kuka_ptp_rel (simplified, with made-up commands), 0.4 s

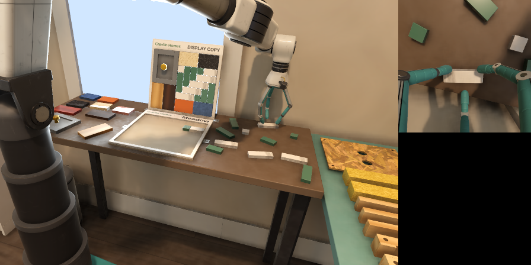R joints 68 35 -77 38 79 -76 -78, 680 -480 37, -1 1 -100, 17 99 1, 53, tips 0 -33 200, 28 16 199, -28 17 199. Torso joints 459. Base. Camera -345 -525 477, 84 28 -47, 34 -94 5

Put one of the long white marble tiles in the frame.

PTP_REL {A1 0.06, A2 -0.41, A3 0.01, A4 -0.93, A5 -0.01, A6 0.06, A7 -0.09}
GRIP(52.3)
